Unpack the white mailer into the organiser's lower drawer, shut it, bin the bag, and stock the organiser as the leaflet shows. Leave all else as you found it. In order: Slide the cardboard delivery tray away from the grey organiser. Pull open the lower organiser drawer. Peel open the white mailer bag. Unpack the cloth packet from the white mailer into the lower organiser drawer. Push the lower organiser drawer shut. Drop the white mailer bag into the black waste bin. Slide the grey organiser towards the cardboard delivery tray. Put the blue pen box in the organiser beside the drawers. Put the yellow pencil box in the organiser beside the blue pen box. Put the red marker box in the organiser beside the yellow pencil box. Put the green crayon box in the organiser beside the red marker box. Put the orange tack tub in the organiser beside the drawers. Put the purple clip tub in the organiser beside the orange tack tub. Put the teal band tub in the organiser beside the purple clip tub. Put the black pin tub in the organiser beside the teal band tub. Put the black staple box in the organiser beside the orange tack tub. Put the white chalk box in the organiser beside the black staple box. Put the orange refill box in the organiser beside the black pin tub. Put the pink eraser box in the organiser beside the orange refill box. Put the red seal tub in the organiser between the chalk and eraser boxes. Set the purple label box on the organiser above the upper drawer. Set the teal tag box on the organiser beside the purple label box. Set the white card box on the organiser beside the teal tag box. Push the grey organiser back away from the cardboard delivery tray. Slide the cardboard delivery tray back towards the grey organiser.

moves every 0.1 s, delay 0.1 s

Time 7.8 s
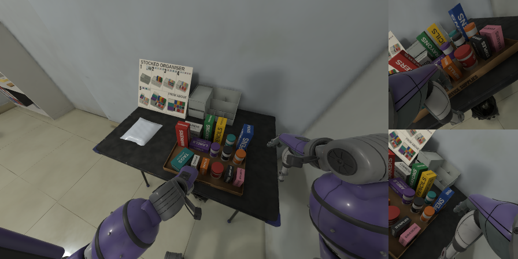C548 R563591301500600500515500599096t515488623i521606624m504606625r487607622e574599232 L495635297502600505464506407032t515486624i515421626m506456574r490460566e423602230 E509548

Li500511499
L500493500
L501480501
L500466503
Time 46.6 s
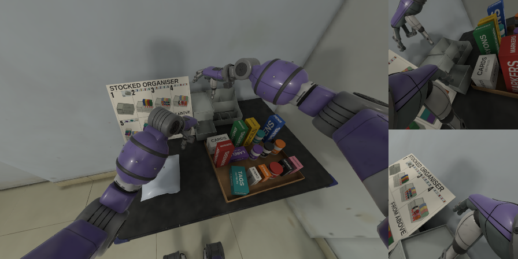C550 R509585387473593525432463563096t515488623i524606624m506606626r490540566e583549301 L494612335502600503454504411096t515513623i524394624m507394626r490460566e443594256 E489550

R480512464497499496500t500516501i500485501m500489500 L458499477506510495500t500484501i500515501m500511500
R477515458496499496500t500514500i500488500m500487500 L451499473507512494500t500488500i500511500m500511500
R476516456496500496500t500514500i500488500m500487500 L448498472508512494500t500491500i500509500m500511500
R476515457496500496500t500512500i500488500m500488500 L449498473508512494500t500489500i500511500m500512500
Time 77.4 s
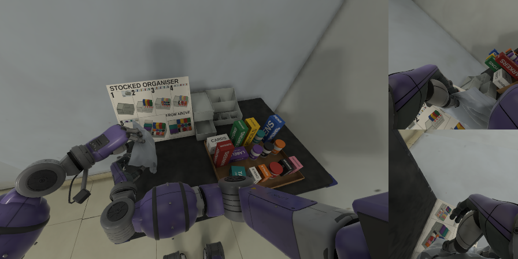C550 R445611307528539588405500531052t515513624i524580626m506580625r490540566e527593272 L451589314532575558440564451000t514459626i526451625m507449626r490457556e397582207 E489550

hold
R500500500
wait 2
R502500500
R504500500
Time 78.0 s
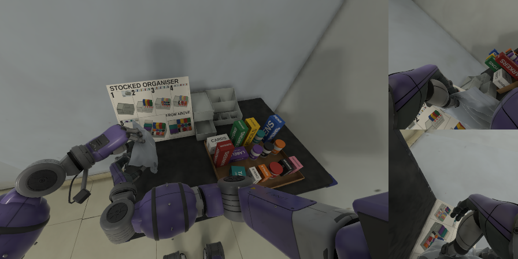C550 R444611307528538588405500530061t514509624i524585626m506585625r490540566e527593272 L451589314532575558440564451000t514459626i526451625m507449626r490457556e397582207 E489550

R506499500
R505499500
R503500500
hold
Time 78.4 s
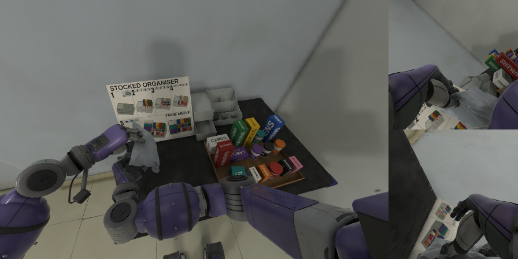C550 R446611307528538588405500530061t514509624i524585626m506585625r490540566e529594272 L451589314532575558440564451000t514459626i526451625m507449626r490457556e397582207 E489550

hold
R501499491495499502500t501504500i500498500m500497500
R502498482490497504500t501507500i500496500m500495500
R503497475487496506500m500495500e508505496
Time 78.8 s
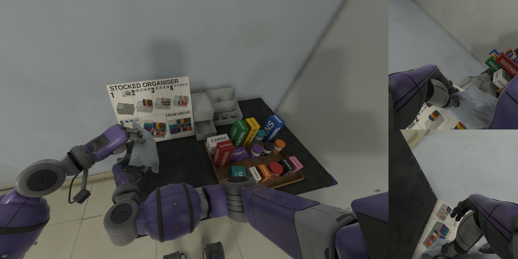C550 R447611303525545586404500528056t515512624i524583626m506583625r490540566e531595271 L451589314532575558440564451000t514459626i526451625m507449626r490457556e397582207 E489550

R503497472485496507500t500505500i500495500m500495500
R505497475483495507500i500495500m500496500
R507497479483495507500t500505499i500497499m500497499r500500499
R510497484483495506500t500501500i500498500m500498500r499500500
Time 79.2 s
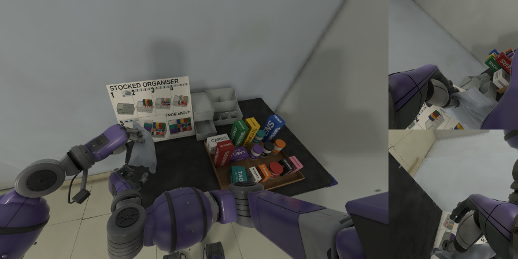C550 R448610293515564575403496522047t515516624i524578626m506578625r490540566e534597269 L451588314532575558440564451000t514459626i526451625m507449626r490457556e397582207 E489550

R511496489484495506500t500504500i500495500m500495500r500500501
R513496493484495507500r500500501
R515497496483495507500t500504500i500495500m500495500
R516497498483495507500t500504500i500495500m500496500
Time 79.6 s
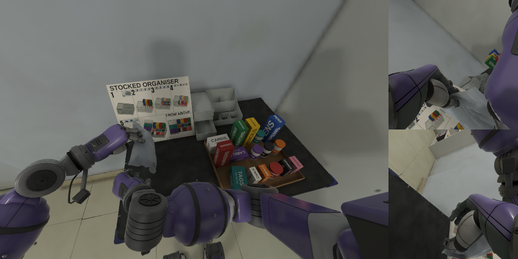C550 R454609287501583555402491516037t515520624i524573625m506572625r490540566e546598269 L451588314532575558440564451000t514459626i526451625m507449626r490457556e397582207 E489550

R516497499483495507500t500504500
R515497500483495506500t500507499i500496499m500496499r500500499
R515497500483495506500t501517496i499491498m500491497r500500497e528492509 L500500500500501501500
R515498501483495507500t500501500i500499500m500499500r500500499 L500500498501504502500
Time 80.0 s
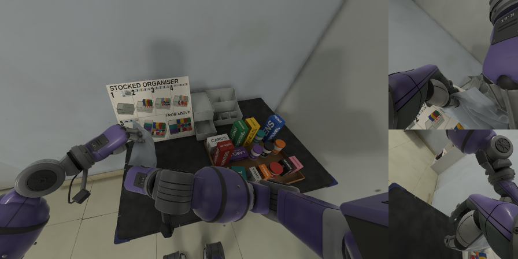C550 R459609286490593535402485511027t516526624i523568625m506568625r490540566e555597270 L451588314532575558440564452000t514459626i526451625m507449626r490457556e397582207 E489550

R515498501483495507500t499495501i500503501m500503501r500500501 L500501496502508504500
R515498500483495507500t499491502m500505502 L499501495503512506500
R515498500483495507500 L499501494504515507500
R515499501483496506500 L499500494504516507500
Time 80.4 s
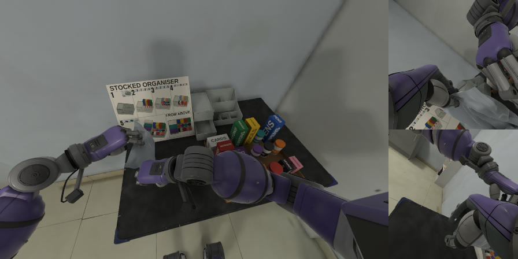C550 R465608286478597510403478509029t515525624i523569625m506569625r490540566e567592273 L451589312535575556430561463000t514459626i526451625m507449626r490457556e394580209 E489550

R515499502482496506500 L500500493504516507500
R515498503482497507500 L500500493504516507500
R515498504482498507500 L500500494504516507500
R515499505482499506500 L500500494504515507500
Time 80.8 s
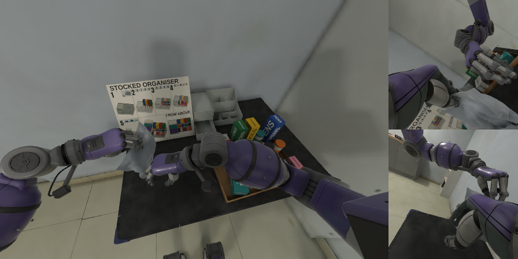C550 R471607286469594483405471511029t515525624i523569626m506569625r490540566e578587274 L451589309540575552417554485000t514459626i526451625m507449626r490457556e393578213 E489550

R514500507482500506500 L499500494504515507500i495510496
R514500509482502505500 L499500494504516508500
R514499511482504504500 L499501494504516508500
R512499514483507503500 L500501495504515507500
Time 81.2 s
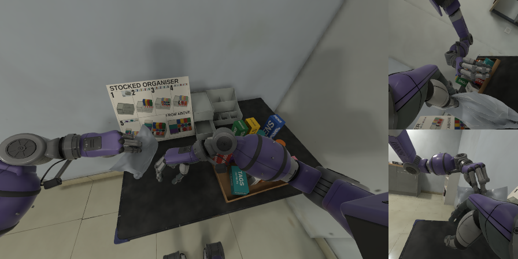C550 R477606288461583460408467521030t515525624i523569626m506569625r490540566e584585273 L451589306543577547411545509000t513459626i524451625m507449626r490457556e392577219 E489550

R510500517484509501500 L500501495504515507500
R507500520487512498500 L500500494504515507500
R505500523489514496500 L500500494504516507500
R502499523491515495500 L500500494504516507500
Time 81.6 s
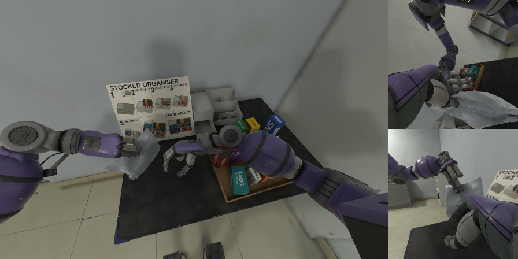C550 R481605296454573450413474541030t515525624i523569626m506569625r490540566e586584272 L451589303545579542411534531000t513459626i524451625m507449627r490457556e391576225 E489550

R500499523493516493500 L500500494504516508500
R499499523495516492500 L500500494504515508500i496510496
R498499523496517492500 L500500494504515507500
R497500523496516492500 L500500494504516507500
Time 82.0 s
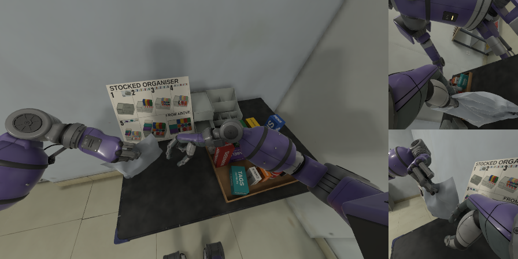C550 R481605306450573453423488563030t515525624i523569626m506569625r490540566e587582274 L451589300545581537418522553000t513459626i523451625m507449627r490457556e391574232 E489550

R497500522495515492500 L500500494504516507500
R498499519496513493500 L500500494503515508500
R499499514498510495500 L500500494503514507500i498511496
R500500507499505498500 L501500495503512505500
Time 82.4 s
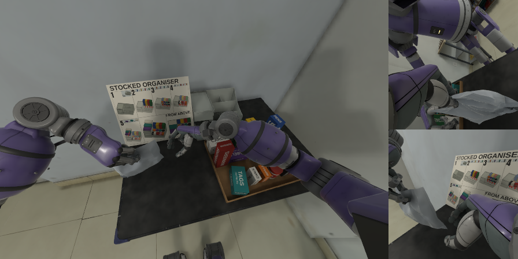C550 R480605315449576459437499578030t515525624i523569626m506569625r490540566e584582277 L451590297544584531431510572000t512459626i523451625m507449627r490457556e392572238 E489550

L501500496502509504500
hold
L500500500501501501500
hold
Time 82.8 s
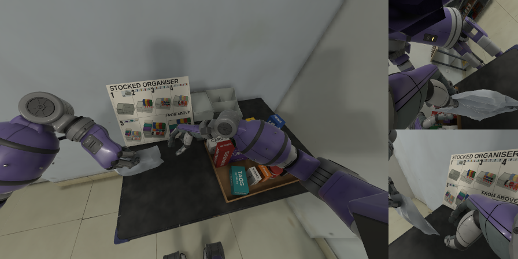C550 R480605316449576460439500579030t515525624i523569626m506569625r490540566e583582278 L451590296543586528439505579000t512459626i525452625m507448627r490457556e392571241 E489550

L500500500500500500500
hold
R499501500501498499500t500496500i500504500m500504500 L498505503502501500500
R496502499504495498500t500490500i500510500m500510500 L494516510506502501500e499500498
R494504498506491498500t500488500i500512500m500512500 L491526514510503503500
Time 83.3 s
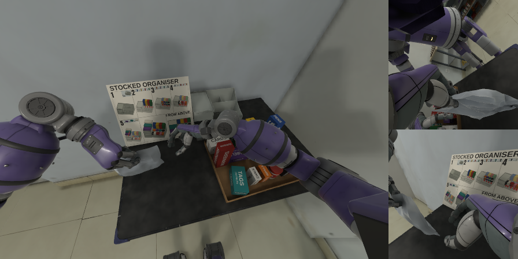C550 R480605316450577460438500579031t515524624i523570626m506570625r490540566e583582278 L451590297543585529439503579000t512459626i525452625m507448627r490457556e392572241 E489550

R493506498508487497500 L490532513513504504500
R492506498510485496500 L492533507513504503500
R492506498510485496500 L496528497509503502500
R491506498510485496500 L499524489507502502500
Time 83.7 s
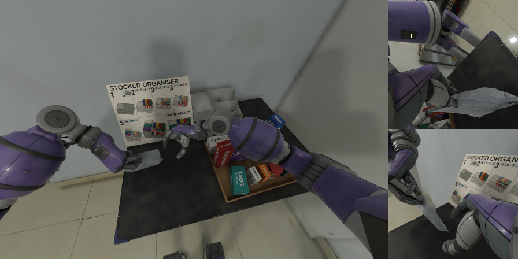C550 R477608315462584462423494564054t515512624i523582626m506582625r490540566e578580283 L447605302542581542444486582000t512459626i525452625m507448627r490457556e392574236 E489550

R492506498510485496500 L502523485506502502500
R492506497510484496500 L502522484505502501500
R492506497510485497500 L502521484504501501500
R492506497510485497500 L502521484503501501500
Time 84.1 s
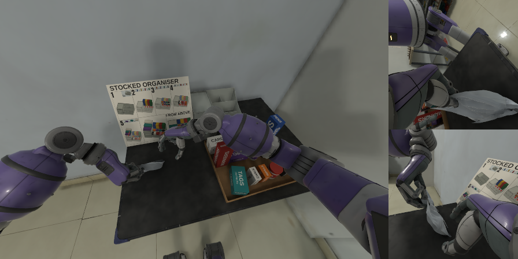C550 R474611314475591468410491543054t515512624i523582626m506582625r490540566e573579287 L448614296541578547447478582000t512459626i525452625m507448627r490457556e391575227 E489550

R492507497509485496500 L503519486
R492506498510485496500 L503519486
R492507497510485496500 L503518486500500500500
R492506497510485496500 L503517487
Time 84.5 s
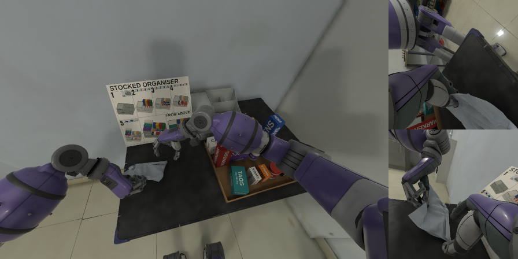C550 R471614314486597478403491520054t515512624i523582626m506582625r490540566e567578291 L449623290541577549448476582000t512459626i525452625m507448627r490457556e391576220 E489550

R493506497510485496500 L503516488
R492507497510484496500 L502514490
R492507497510485496500 L501507495
R493506497509487497500
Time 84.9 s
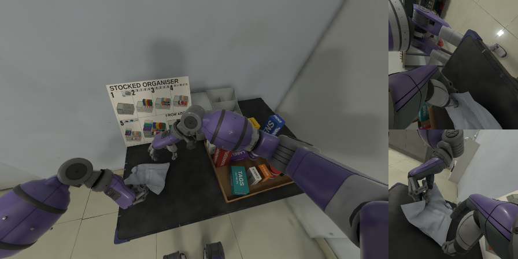C550 R468617313495599489400495499054t515512624i523582626m506582625r490540566e563577293 L450629285541577549448476582000t512459626i525452625m507448627r490457556e392577217 E489550

R494505497507489498500
R496503498504493498500
R499502499502497499500 L500500500
hold
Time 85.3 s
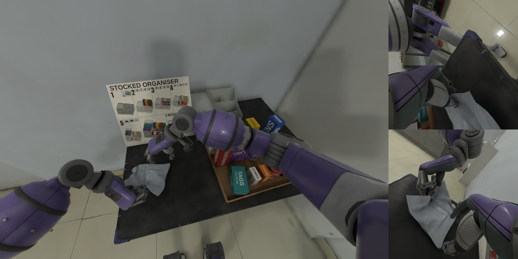C550 R466619312500600499402500482054t515512624i523582626m506582625r490540566e558576295 L450629285541577549448476582000t512459626i525452625m507448627r490457556e392577217 E489550

R500500500
hold
R500501500500502500500t500506500i500496500m500495500
R499504499501506502500t500511500i500490500m500490500
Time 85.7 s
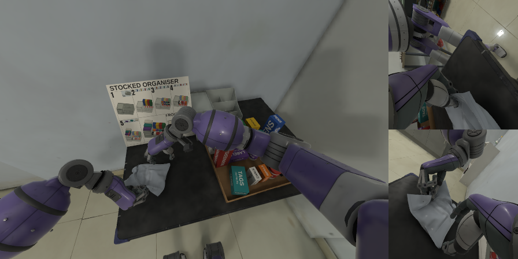C550 R466619312500600500402500482054t515512624i523582626m506582625r490540566e558576295 L450629285541577549448476582000t512459626i525452625m507448627r490457556e392577217 E489550

R499508498503509503500t500513500i500488500m500488500
R498511497504513504500t500510500i500488500m500489500
R498512496505515505500t501505499i500497499m500497499r500500499
R498512496505515505500t500498500i500498500m500499500r500500499
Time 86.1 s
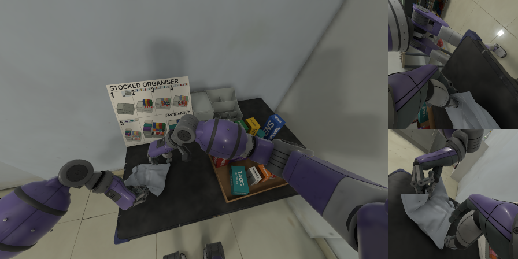C550 R465623311495600504400496498028t515525624i523569626m506569626r490540566e561579292 L450629285541577549448476582000t512459626i525452625m507448627r490457556e392577217 E489550

R497512497505515505500t500501500i500498500m500498500r500500499
R497512497505515505500t500508499i500494499m500494499
R498512496505513504500t500500501i500499500m500499500r500500501
R499512497504510503500t500501500i500499500m500499500
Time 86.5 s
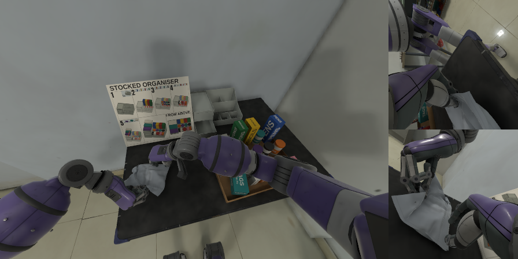C550 R463628310490599513403488519021t515529624i523565625m506565625r490540565e564586283 L450629285541577549448476582000t512459626i525452625m507448627r490457556e392577217 E489550

R499511499502506502500t500498501i500501501m500501501e500507489
R499511499501503501500e500504494
R499510500
R500510500
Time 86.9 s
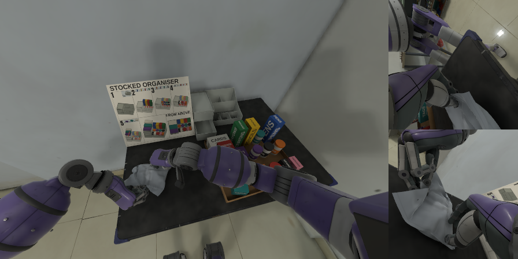C550 R463633310489598517405485527023t515527625i523566626m506566626r490540566e564591277 L450629285541577549448476582000t512459626i525452625m507448627r490457556e392577217 E489550

R500508500
hold
Ri500501500
R501502500
hold
Rt500499500i501501500
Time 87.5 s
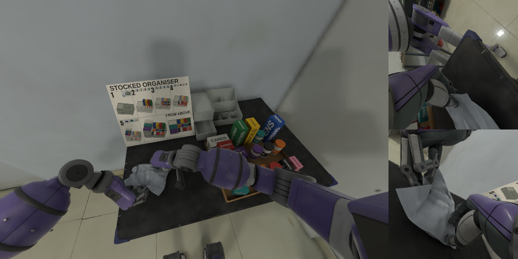C550 R463635310489598517405484526023t515528625i523566626m506566626r490540566e564591277 L450629285541577549448476582000t512459626i525452625m507448627r490457556e392577217 E489550

R500502500
hold
hold
R501503500i500501500
hold
hold
Rt500498499
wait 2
Rt500498500i500502500
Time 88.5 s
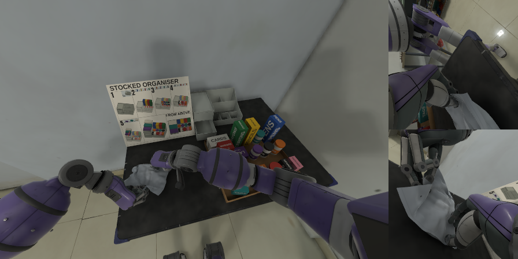C550 R463635310488598517405484526024t515527624i524566625m506566626r490540566e564591277 L450629285541577549448476582000t512459626i525452625m507448627r490457556e392577217 E489550

Rt500503500i500499500m500497499r500500499
Rt501509499i499496499m500495498r500500497
R500500500500500501500t501515497i499493499m499492497
R501501500501500504500r500500497
R503501499503500507500t500505499i500497500m500497500r500500497
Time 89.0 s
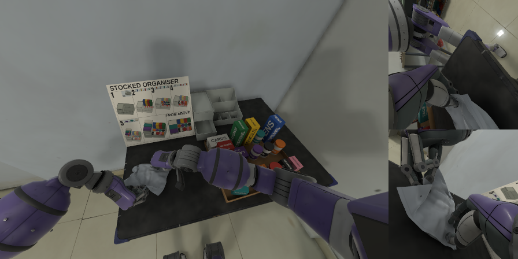C550 R463635310488598517405483526014t516534623i523564624m506561624r490540564e564591276 L450629285541577549448476582000t512459626i525452625m507448627r490457556e392577217 E489550

R505500498504500510500t500499501m500500501
R505499498504500511500t500496501r500500497
R503500499503500509500t500495502i500499500m500501501r500501497
R501501500502500505500t499492502i501503501m500505501r500500503
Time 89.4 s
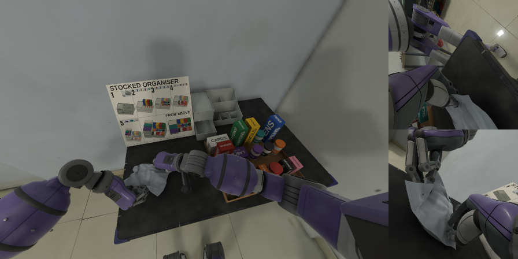C550 R464635309473594522409468525008t516537622i523561624m506559624r490540560e570593270 L450629285541577549448476582000t512459626i525452625m507448627r490457556e392577217 E489550

R500501500501500502500t499490502i501505501m501507501r500499506
Rt500490502r500499506
Rt500492501i500503500r500500503
Rt500494501
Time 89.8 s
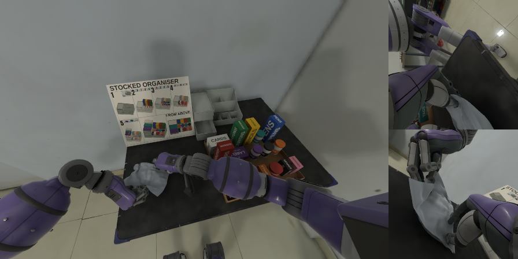C550 R464635309470593523410465525022t515528624i524565625m507565625r490540565e571593270 L450629285541577549448476582000t512459626i525452625m507448627r490457556e392577217 E489550

R500500500t500495500
hold
hold
Rt501499501
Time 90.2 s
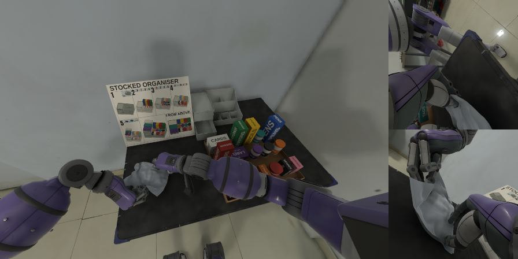C550 R464635309470593523410465525027t515524624i524566625m507566625r490540566e571593270 L450629285541577549448476582000t512459626i525452625m507448627r490457556e392577217 E489550

hold
R500501500t501501501
R499501501
R497501501t501501500
R496501501
R496501501
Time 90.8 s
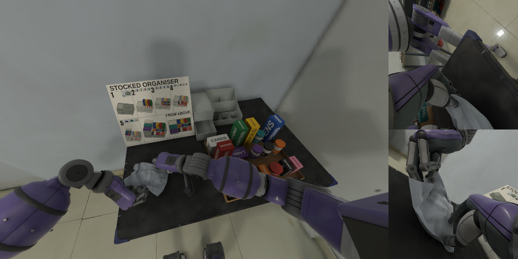C550 R463635310470593523410465525025t515526625i524566625m507566625r490540566e570593270 L450629285541577549448476582000t512459626i525452625m507448627r490457556e392577217 E489550

R495500501t500500499
R495500501
R496500501
R496500502t500501500
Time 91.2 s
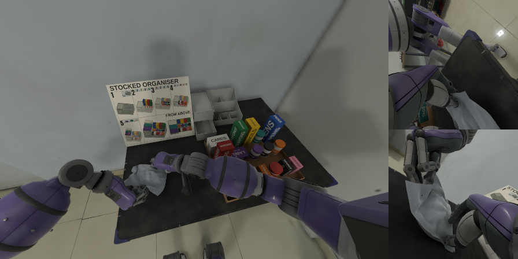C550 R462635310470593523410465525024t515526624i524566625m507566625r490540566e569593270 L450629285541577549448476582000t512459626i525452625m507448627r490457556e392577217 E489550

R496500502
R495501502
R496501501
hold
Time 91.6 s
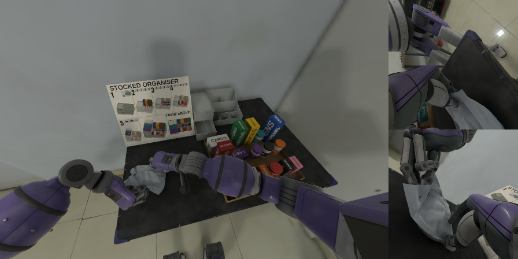C550 R459635311470593523410465525023t514527624i524566625m507566625r490540566e566594271 L450629285541577549448476582000t512459626i525452625m507448627r490457556e392577217 E489550

hold
R499487500t501497501i500503500m500503500
R497475501499498499500t502490500i500508500m500509500
R490473503498494495500t501487500i500512500m500513500
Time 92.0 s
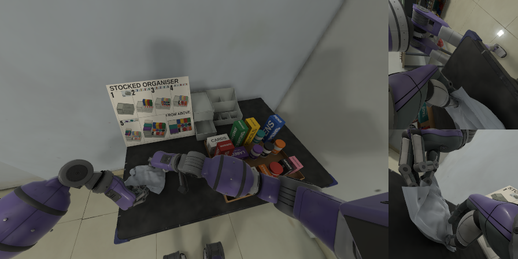C550 R459631311470593523410465524026t515526625i524568625m507567625r490540566e566593273 L450629285541577549448476582000t512459626i525452625m507448627r490457556e392577217 E489550

R482478504496490491500t500490500i500510500
R478486504495488490500
R479492504494487490500
R479494504494487489500
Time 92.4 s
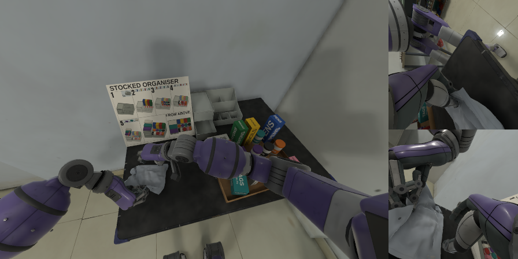C550 R452624312479597514403478512049t515515625i524579625m507579625r490540566e556584288 L450629285541577549448476582000t512459626i525452625m507448627r490457556e392577217 E489550

R478494504495488489500
R479495504495488490500
R480495504495489491500
R484496503496491493500
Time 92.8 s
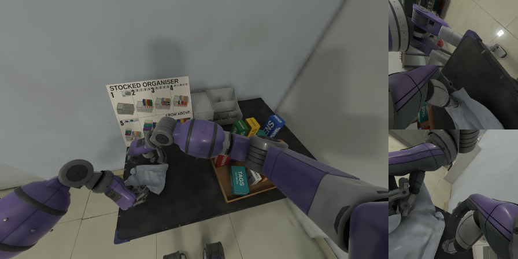C550 R443622313494600503400494495050t515514625i524579625m507579625r490540566e540574297 L450629285541577549448476582000t512459626i525452625m507448627r490457556e392577217 E489550

R489497501498494495500
R494498501499497497500
hold
hold
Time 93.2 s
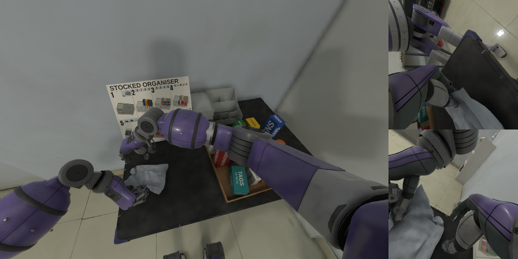C550 R440620314500600500401500487050t515514625i524579625m507579625r490540566e534572298 L450629285541577549448476582000t512459626i525452625m507448627r490457556e392577217 E489550

hold
R503500500499505500500t500508500i500495500m500495500
R506501499498510499500t500513500i500489500m500489500
R508501499498514499500i500488500m500488500
